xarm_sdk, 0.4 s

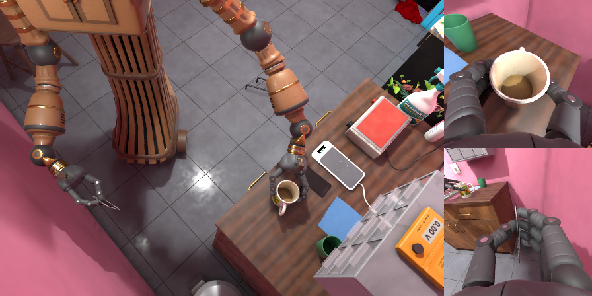R 574 13 864, 56 81 -17, 81 -58 -7, 0, tips 0 -9 145, 23 7 147, 0 7 147, -23 6 146. L 529 644 845, 86 -15 -48, -17 -99 0, 73, tips 0 48 145, 23 -41 146, 0 -43 146, -23 -43 147. Camera 801 362 1873, -39 5 -92, -2 100 6
right.set_servo_cartesian([573.5, 13.0, 864.1, -156.5, -79.4, 31.3])
right.set_gripper_position(0)
right.move_thumb(0.0, -8.8, 144.8)
right.move_index(23.0, 6.8, 147.0)
right.move_middle(0.0, 7.0, 146.7)
right.move_ring(-23.0, 6.1, 146.3)
left.set_servo_cartesian([529.4, 643.9, 845.2, 180.0, -61.3, -9.8])
left.set_gripper_position(490)
left.move_thumb(0.0, 47.5, 145.0)
left.move_index(23.0, -40.6, 146.3)
left.move_middle(0.0, -42.9, 146.5)
left.move_ring(-23.0, -42.8, 146.7)

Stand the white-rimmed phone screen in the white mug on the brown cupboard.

right.set_servo_cartesian([571.0, 10.3, 881.0, -186.5, -80.5, 63.3])
right.move_thumb(0.0, 3.0, 139.6)
right.move_index(23.0, 1.8, 145.4)
right.move_middle(0.0, -0.9, 143.4)
right.move_ring(-23.0, -0.6, 143.6)
left.set_servo_cartesian([529.7, 643.9, 846.8, 179.9, -61.4, -9.8])
left.set_gripper_position(476)
left.move_thumb(0.0, 44.4, 145.0)
left.move_index(23.0, -37.8, 146.4)
left.move_middle(0.0, -41.5, 146.9)
left.move_ring(-23.0, -40.5, 146.8)
